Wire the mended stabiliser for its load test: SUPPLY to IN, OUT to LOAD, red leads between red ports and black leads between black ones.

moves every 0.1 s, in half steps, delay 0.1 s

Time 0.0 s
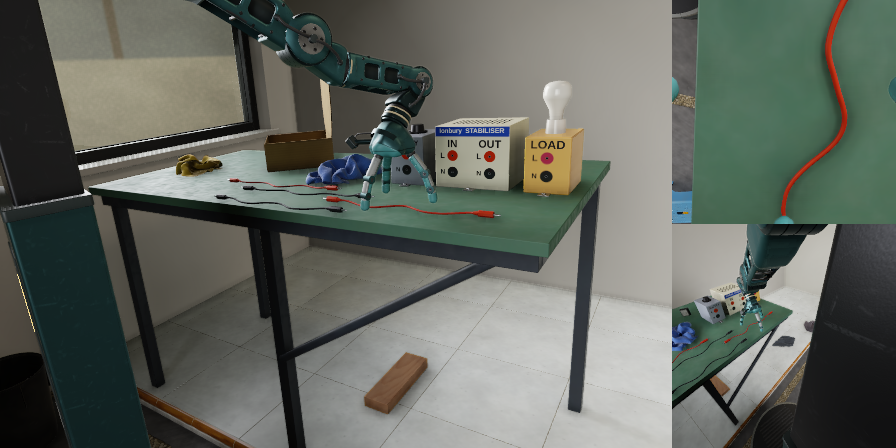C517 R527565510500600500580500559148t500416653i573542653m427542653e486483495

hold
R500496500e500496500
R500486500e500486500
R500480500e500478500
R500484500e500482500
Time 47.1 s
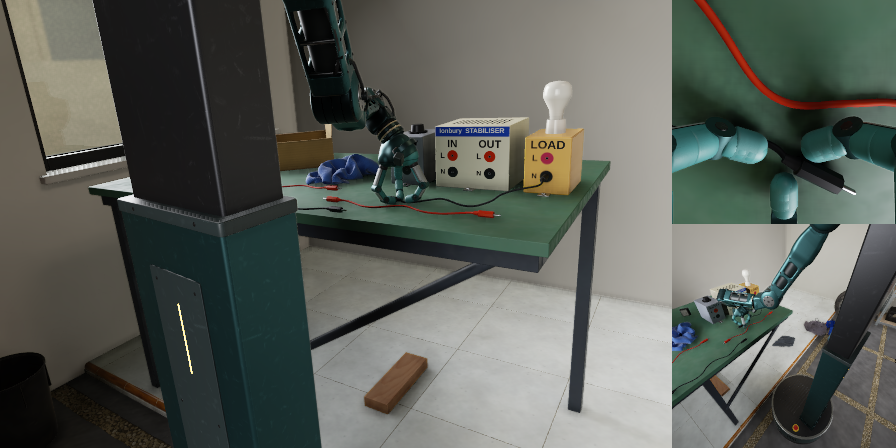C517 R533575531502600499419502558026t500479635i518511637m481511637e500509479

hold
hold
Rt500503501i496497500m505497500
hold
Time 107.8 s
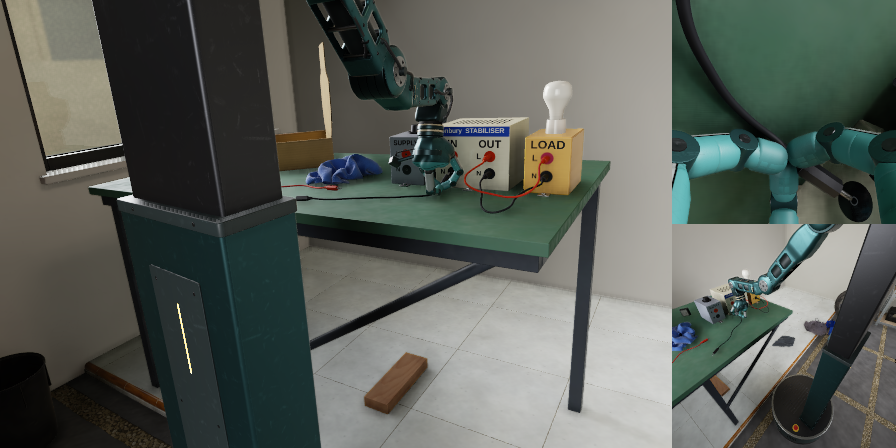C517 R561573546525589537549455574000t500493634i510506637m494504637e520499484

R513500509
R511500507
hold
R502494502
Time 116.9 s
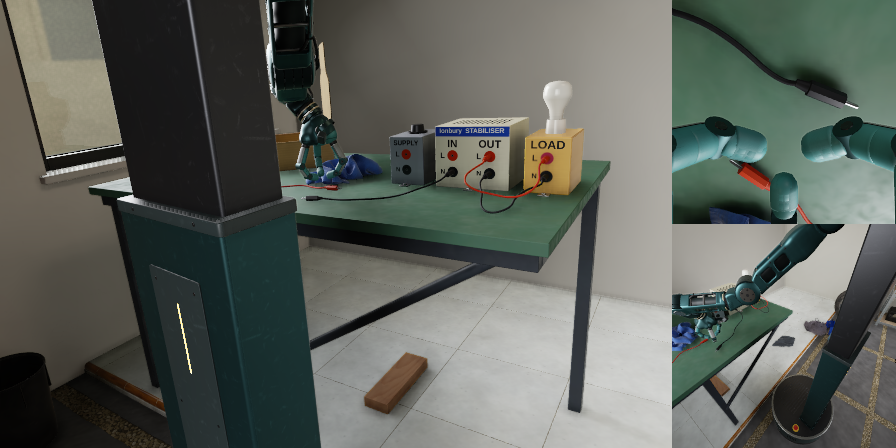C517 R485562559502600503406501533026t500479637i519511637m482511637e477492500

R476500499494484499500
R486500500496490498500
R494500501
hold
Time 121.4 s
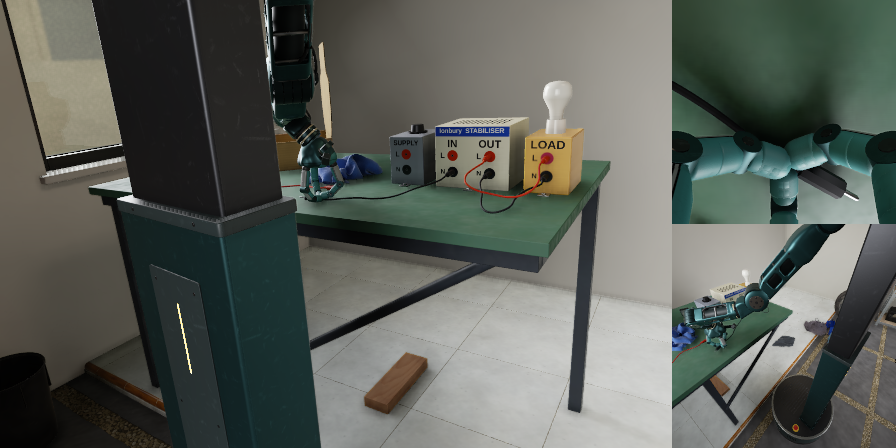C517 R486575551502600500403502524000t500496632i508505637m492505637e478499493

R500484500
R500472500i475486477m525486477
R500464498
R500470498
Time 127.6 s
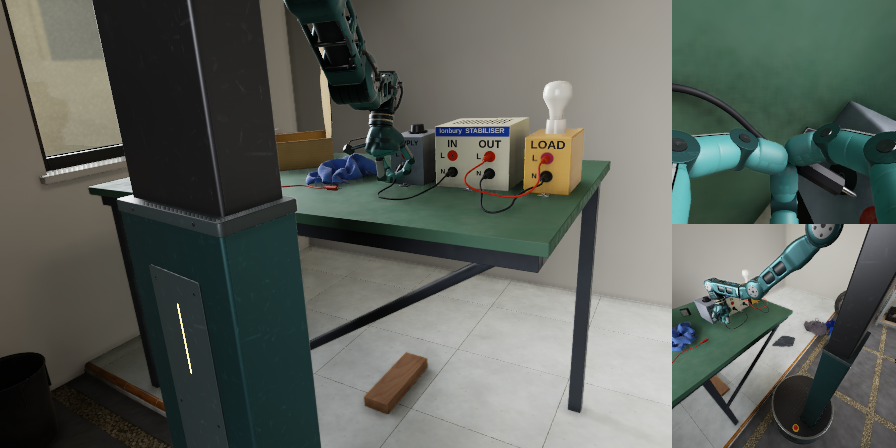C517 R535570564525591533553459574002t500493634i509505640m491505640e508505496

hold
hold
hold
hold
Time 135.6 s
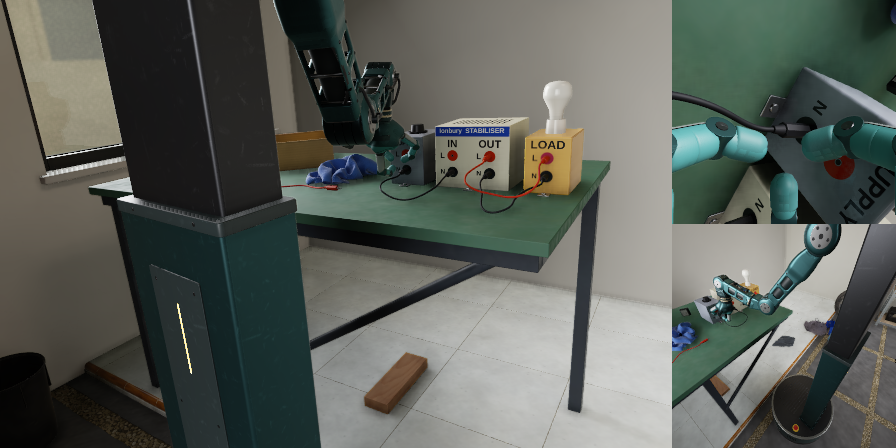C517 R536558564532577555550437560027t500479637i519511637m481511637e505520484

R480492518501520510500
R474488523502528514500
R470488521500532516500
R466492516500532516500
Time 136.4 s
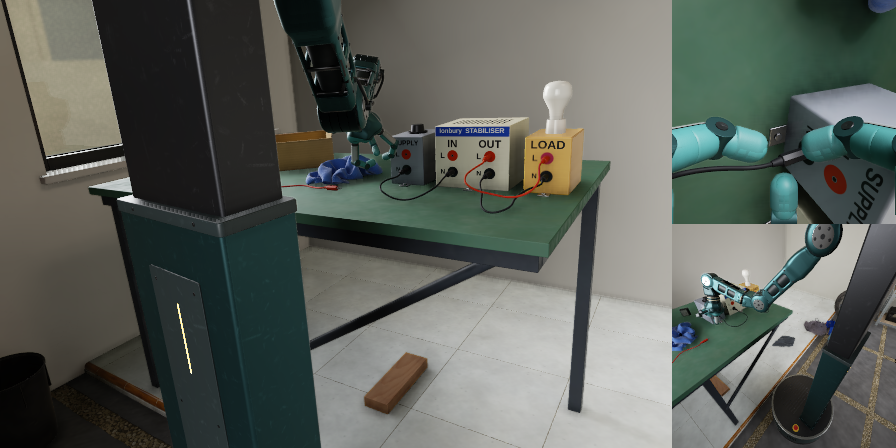C517 R524555571535585539581451533027t500479637i519511637m481511637e502514492

R464504504496532517500
R464506502496530517500
R464506502496530519500
R466506502496530519500
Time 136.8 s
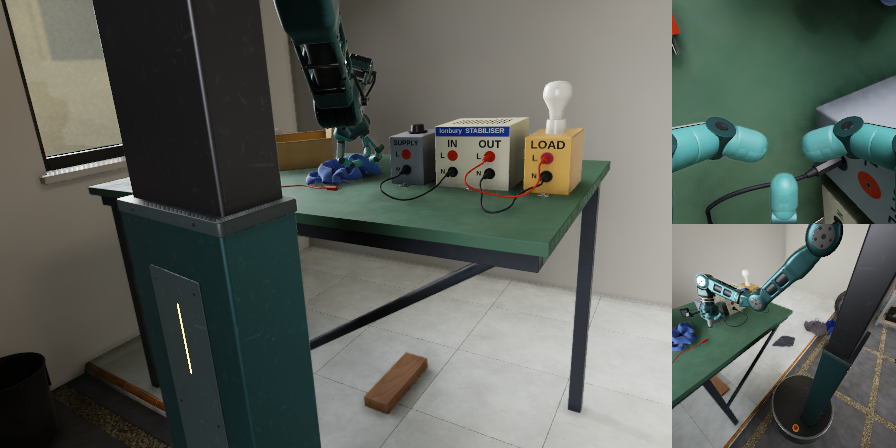C517 R515557571531591527593465510027t500479637i519511637m481511637e500512494

R466506500496530519500
R466506500496532519500
R466508500494532517500
R466508500494530517500
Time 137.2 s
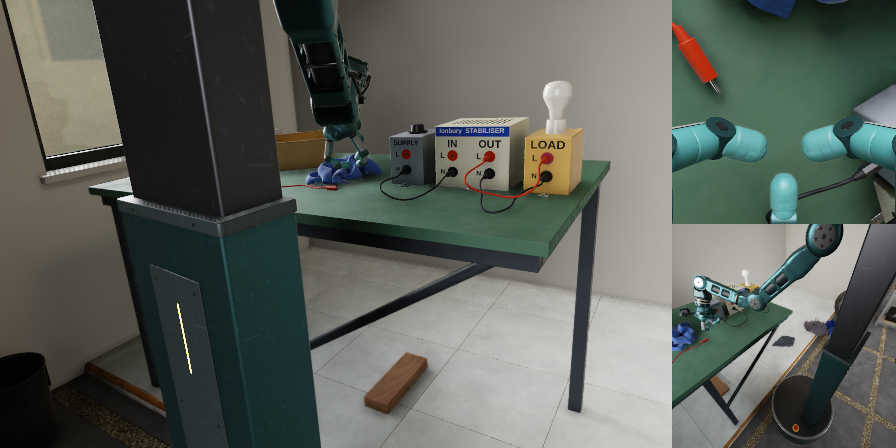C517 R508558571525595518597477491027t500479637i519511637m481511637e499511495

R464508500496530519500
R466508500496530519500
R466508500496530519500
R468508500496530517500
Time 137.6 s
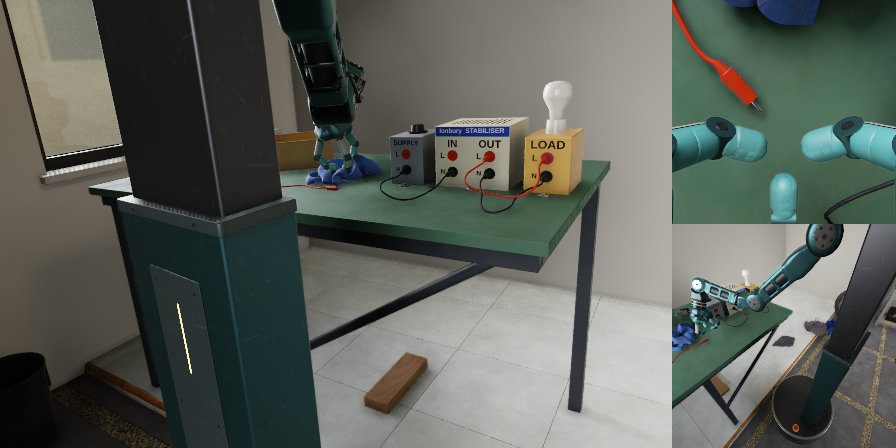C517 R500560571515598509595489470027t500479637i519511637m481511637e497511495

R468508500494530517500
R468508500496528517500
R472506501498524514500
R478504500497520512500
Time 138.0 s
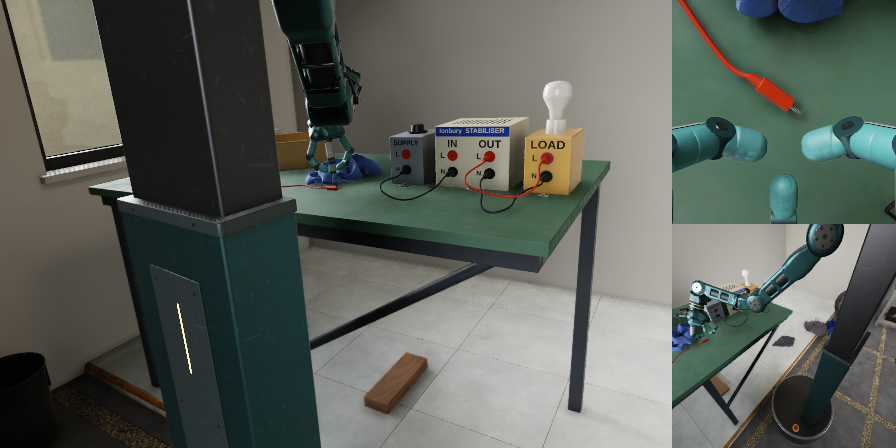C517 R492562570504600503586499450027t500479637i519511637m481511637e496512495

R486502500497514508500
R492502499499510506500
R496502498
hold
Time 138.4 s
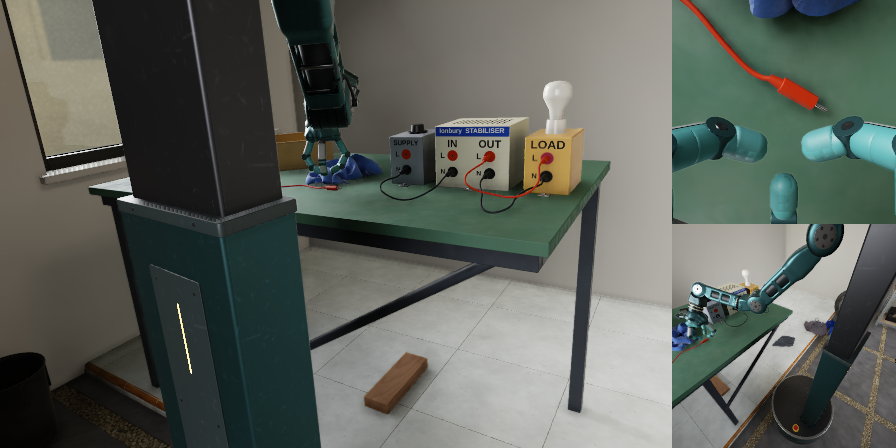C517 R489562570498600502581503441027t500479637i519511637m481511637e496513494

hold
R498510516
R495522531
R495532543
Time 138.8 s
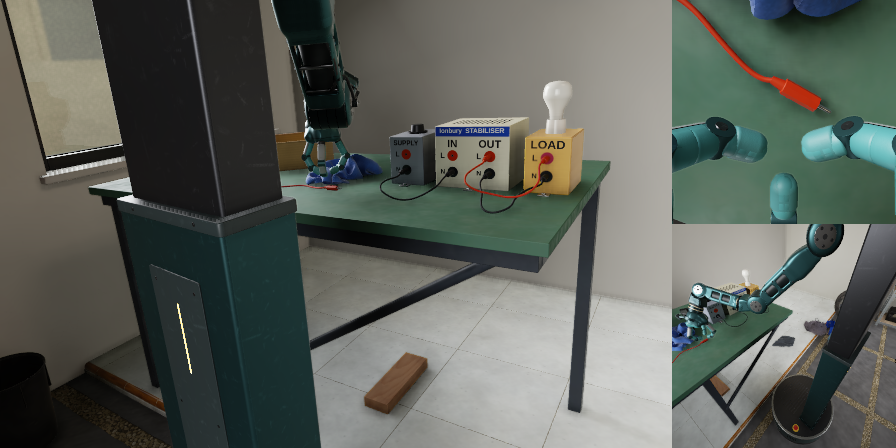C517 R489564573498600502581503441027t500479637i519511637m481511637e496510497

R495538547500498498500
R496536533
R497534512
R500528500
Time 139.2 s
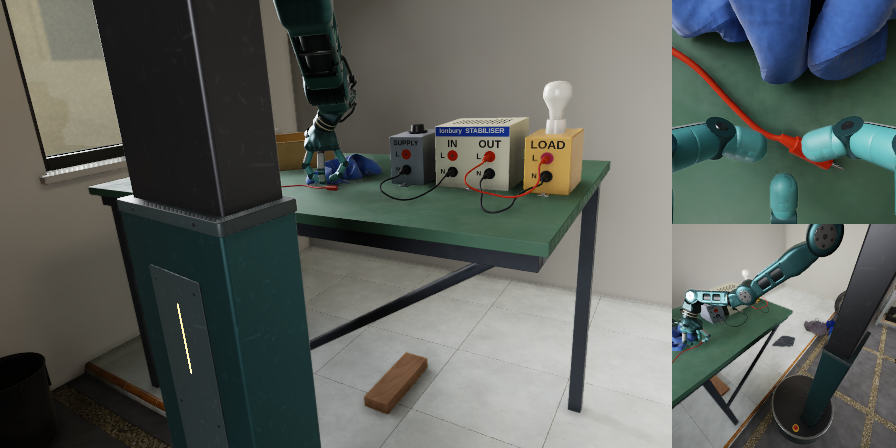C517 R488572581499600501581502442026t500479637i519511637m481511637e496499506

R502518498
R500510500
R500506500
hold
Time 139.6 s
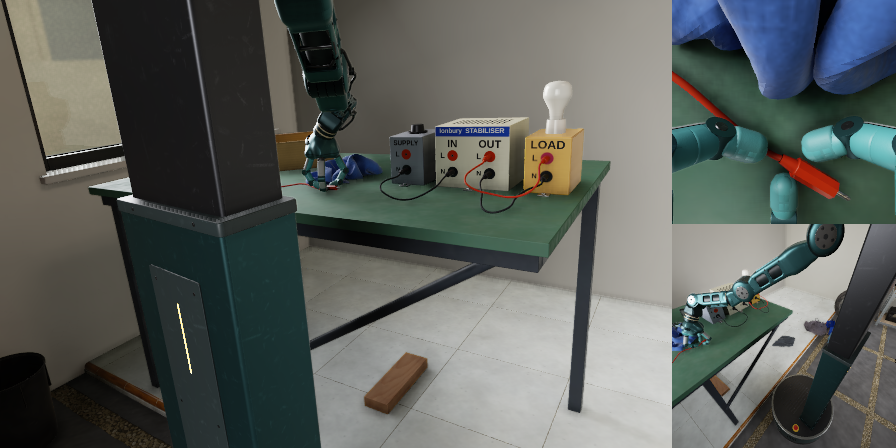C517 R488575581498600502581502442026t500480636i519511637m481511637e496498507

Rt500499501
Rt500501501i498499500m502499500
Rt500503501i495497500m505497500
hold
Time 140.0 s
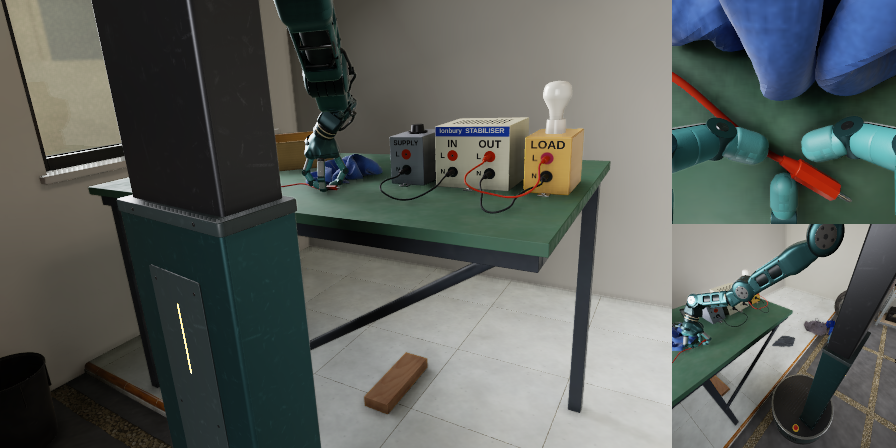C517 R488575581498600502581503442023t500480636i517510637m483510637e496498507

Rt500503501i495497500m505497500
Rt500503501i495497500m505497500
Rt500503501i495497500m505497500
Rt500498501i495497500m505497500
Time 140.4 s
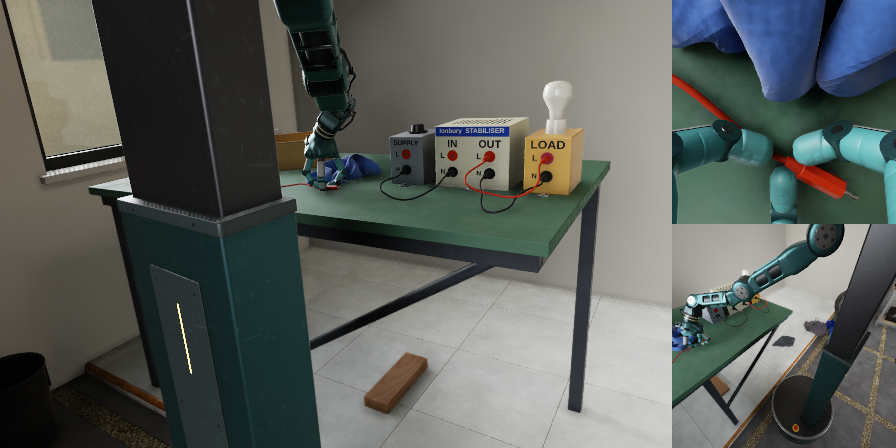C517 R487575581498600502581503442012t500484636i511507637m488507637e496498507

Ri495497500m505497500
Rt500501500i498499498m502499498
Rt500508497i490494492m510494492
Rt500514492i483490484m517490484
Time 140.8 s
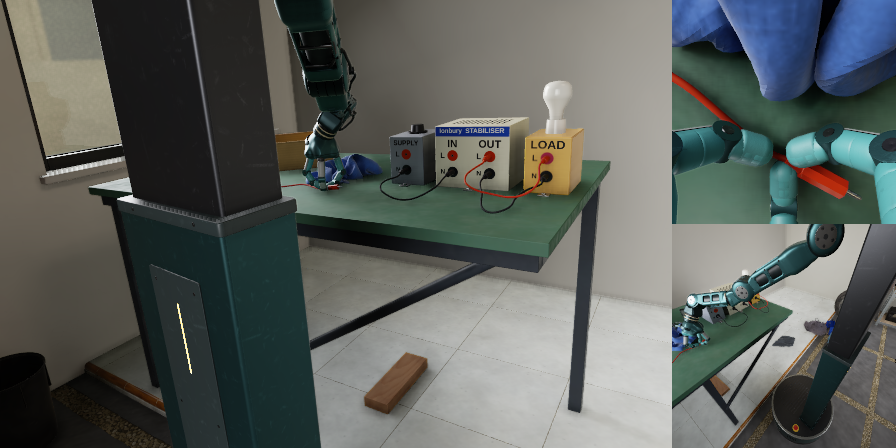C517 R488575581498600502581503442009t500483636i510506637m490506637e496498507

Rt500517489i479488479m521488479
Rt500511493i481489482m519489482
Rt500504498i483490486m517490486
Rt500502500i486492490m514492490
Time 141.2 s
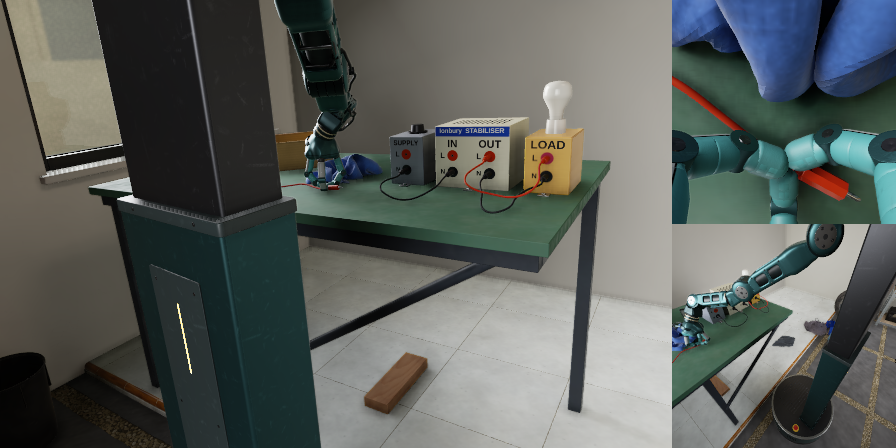C517 R488575581499600502581502442001t500494631i509505635m491505635e496498507

Rt500500501i488493493m511493493
Rt500498502i492495496m508495496
Rt500497502i494496497m506496497
hold
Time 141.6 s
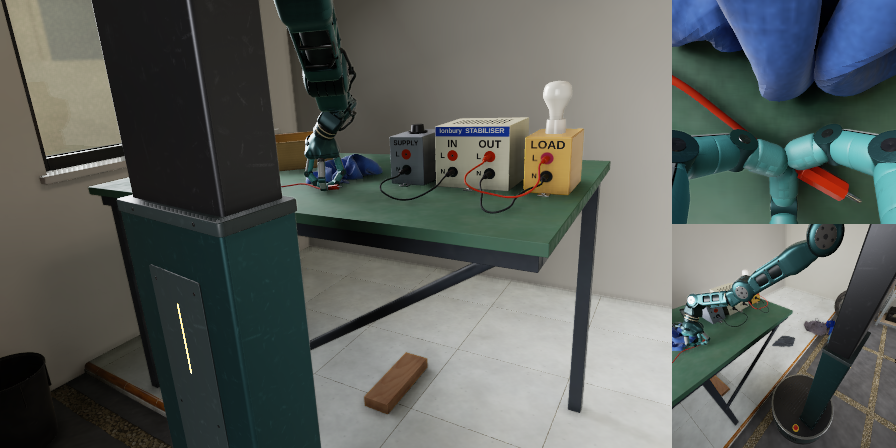C517 R488575581499600502581502442002t500493633i509505637m491505637e496498507

R500500500
Rm507496496
Ri493496496
hold
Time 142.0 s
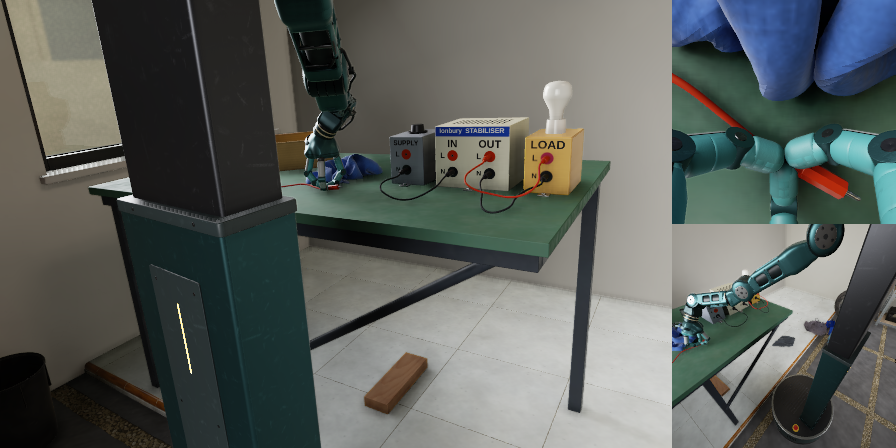C517 R488575581499600502581502442003t500491634i509505637m491505637e496498507

hold
R500492500
R500480500
R500470500
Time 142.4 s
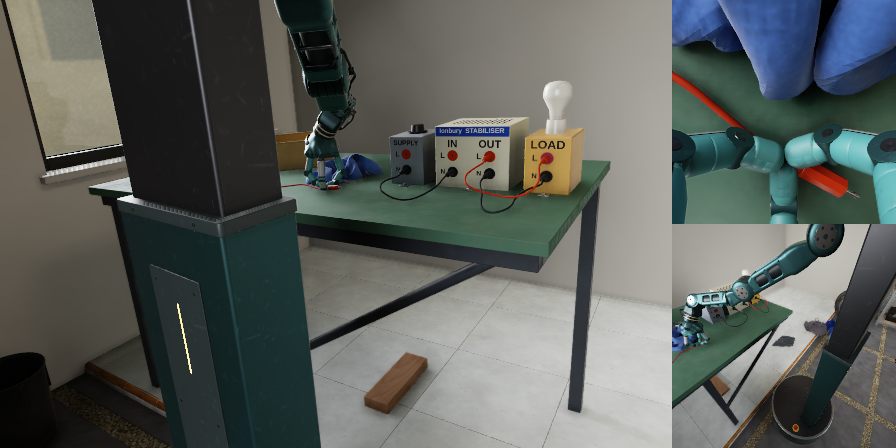C517 R488574581499600502581502442003t500491634i509505638m491505638e496499506

R502464500
R500470500
R500480498
R500490500
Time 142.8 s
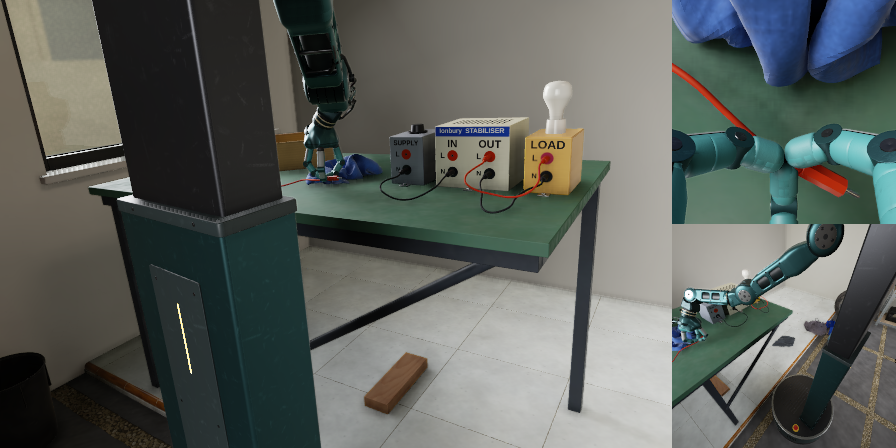C517 R488567581499600502581502442003t500491634i509505638m491505638e496502504

hold
hold
hold
hold
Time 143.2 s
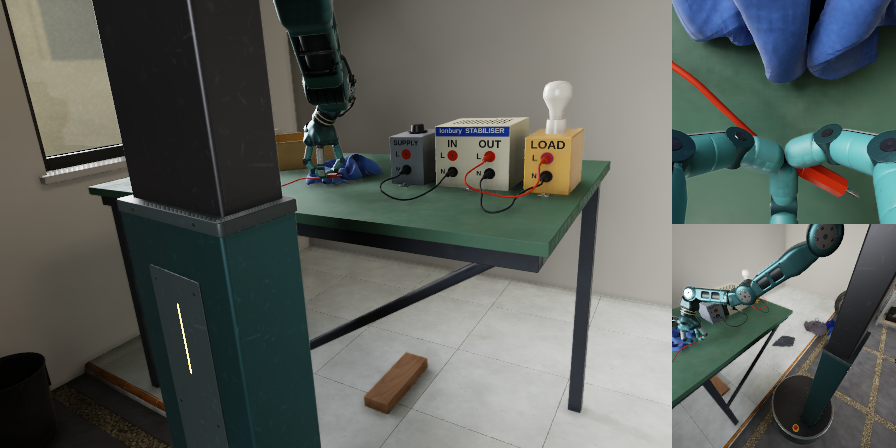C517 R488566581499600502581502442003t500491634i509505638m491505638e496502504

hold
R500498500
R500490500e500492498
R500474500e500476498
R500460500e500464498
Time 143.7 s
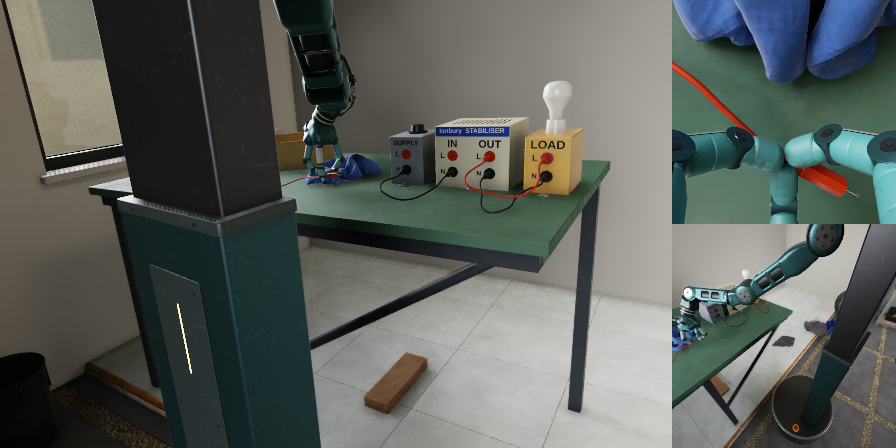C517 R488564581499600502581502442003t500491634i509505638m491505638e496499504

R500450498e500462498
R500454498e500462498
R500460500e500460500
R500462500e500460500
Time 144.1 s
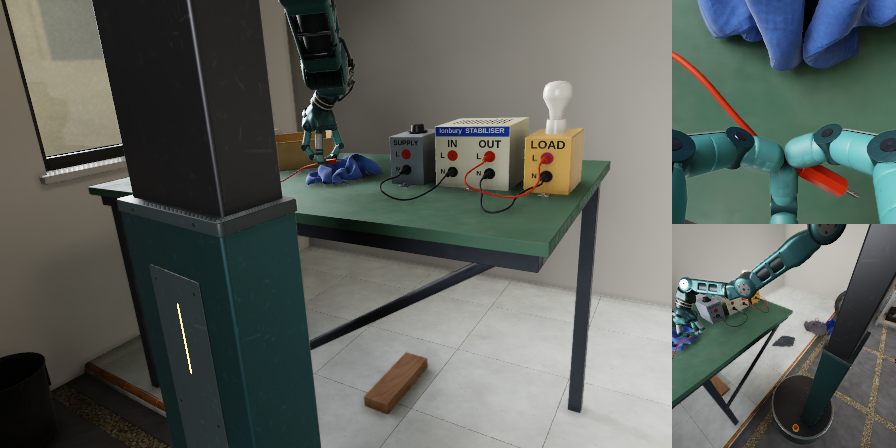C517 R488555581499600502581502442003t500491634i509505638m491505638e496491504

R500466500e500460500
R500482500e500466500
Re500484500
hold
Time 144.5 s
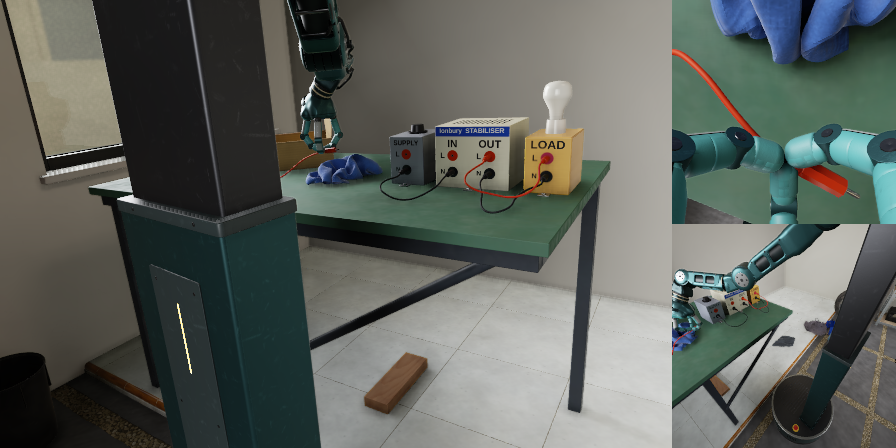C517 R488549581499600502581502442003t500491634i509505638m491505638e496484504

R500498500
hold
hold
R502500496
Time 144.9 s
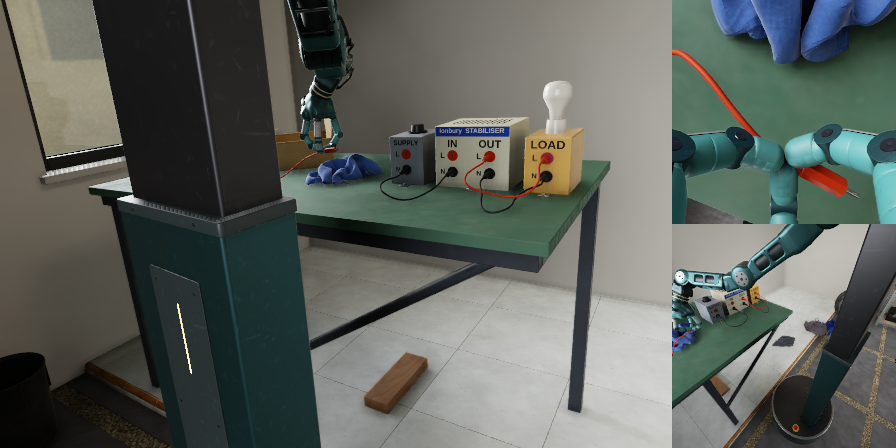C517 R488549581499600502581502442003t500491634i509505638m491505638e496485504

R506502481496496498500
R510506463490492497500
R517508436482488498500
R523512415475484497500
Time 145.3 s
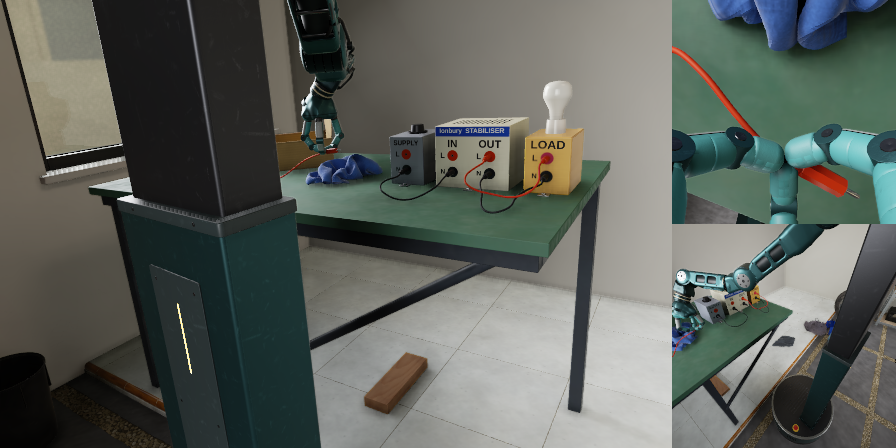C517 R489550575500600496584498445003t500491634i509505638m491505638e496489501

R528514404472482497500
R531512402471482495500
R534514404471480495500
R538516405469480495500
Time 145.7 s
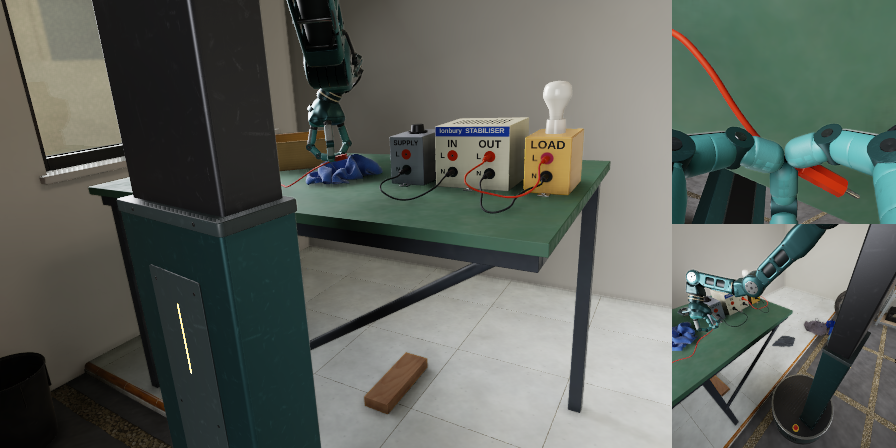C517 R496553553505597477590486459003t500491634i509505638m491505638e498496494

R547516412469478493500
R558518425471478493500
R577522449475476493500
R591520472479476490500
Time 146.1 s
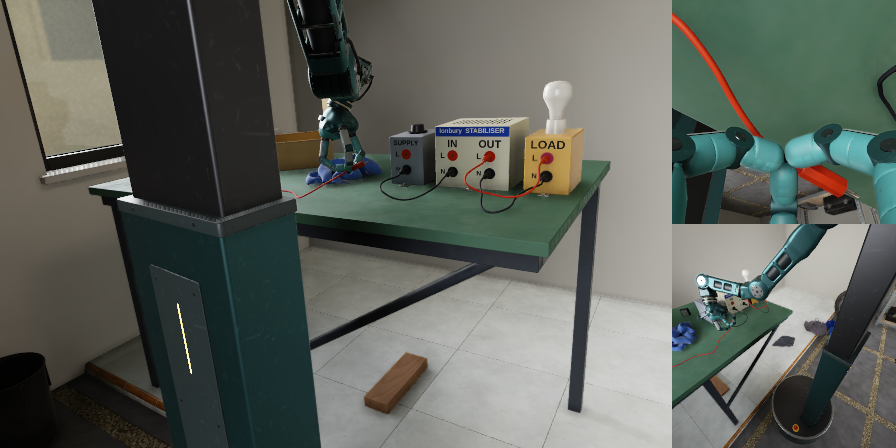C517 R510557534516589457595474481003t500491634i509505638m491505638e502497492

R601512483481474490500
R603502486485474492500
R601490487489474493500
R601484485491472495500
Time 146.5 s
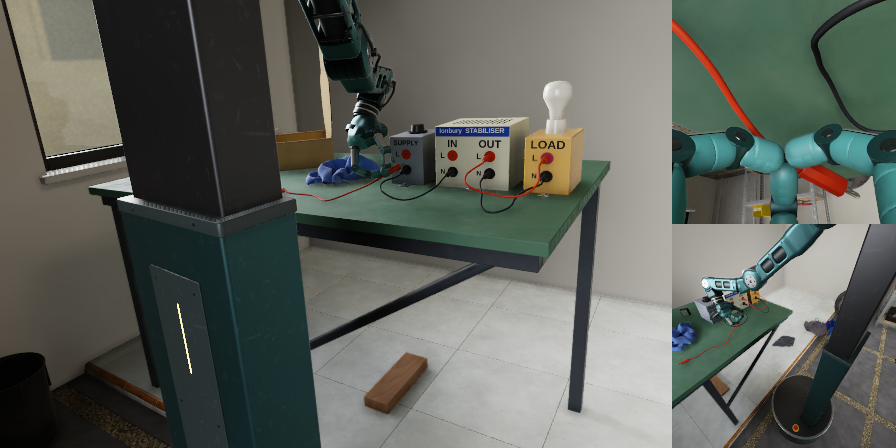C517 R533558531530582452594467503003t500491634i509505638m491505638e511487499

R601480483493470495500
R599478485493468495500
R591478490494466497500
R578478499498466500500
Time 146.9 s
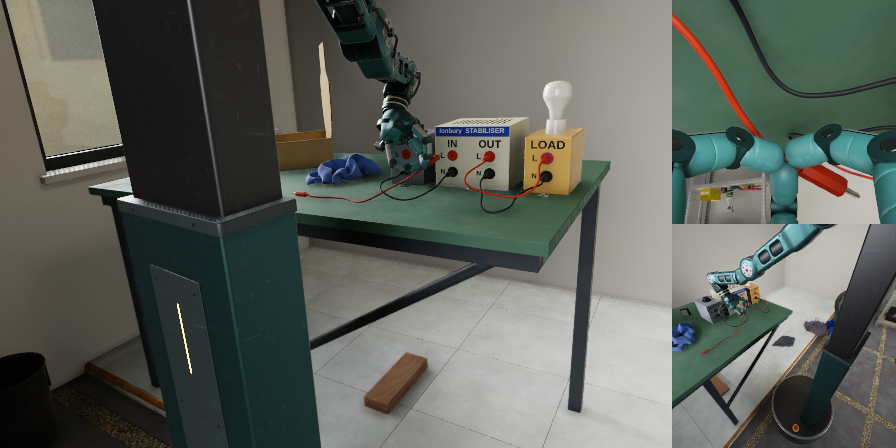C517 R552554528542579456591465524003t500491634i509505638m491505638e519479501

R553488510503466506500
R527498521505466509500
R504506532509466511500
R490512539513468511500
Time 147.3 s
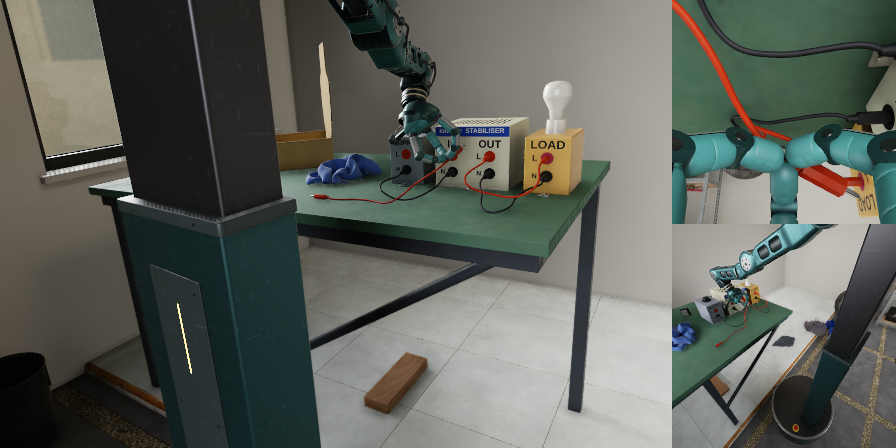C517 R562552532547583472582469548003t500491634i509505638m491505638e521478501

R484518538515470512500
R484520534518472514500
R487520528518472514500
R491518523520472514500
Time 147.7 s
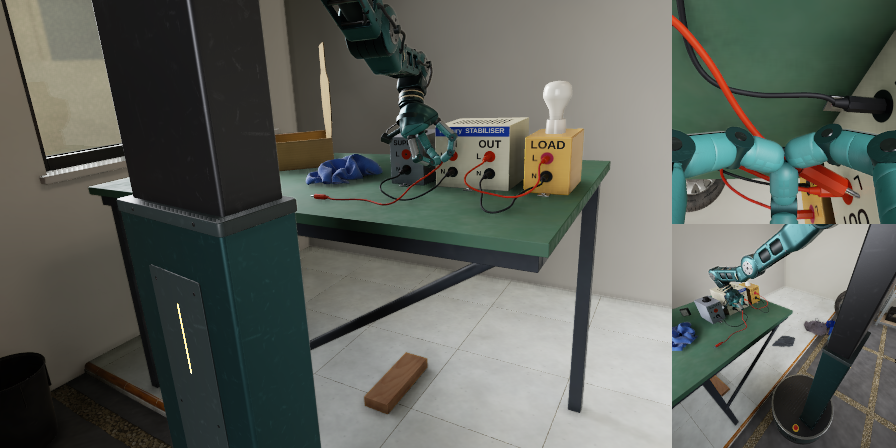C517 R559556540543590490575470560003t500491634i509505638m491505638e519484498

R494516521520474514500
R498514516520474514500
R503512510521474512500
R508510503519474512500
